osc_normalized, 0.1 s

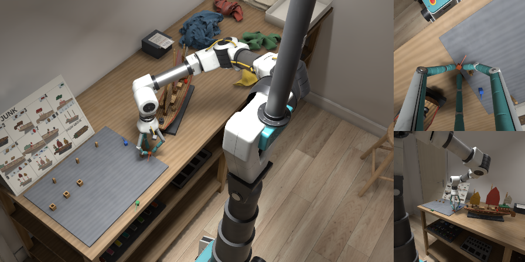R 486 -60 47, 0 0 -100, 87 50 0, 23, tips 0 -18 200, 15 9 199, -15 9 199. Base. Camera -314 790 1524, 36 -54 -76, -80 -60 5

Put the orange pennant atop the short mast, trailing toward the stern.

[-0.001, 0.001, -0.033, 0.000, 0.000, 0.000, 0.74, 0.000, 0.000, 0.000, 0.000, 0.000, 0.000, 0.000, 0.000, 0.000, 0.000, 0.000, 0.000]
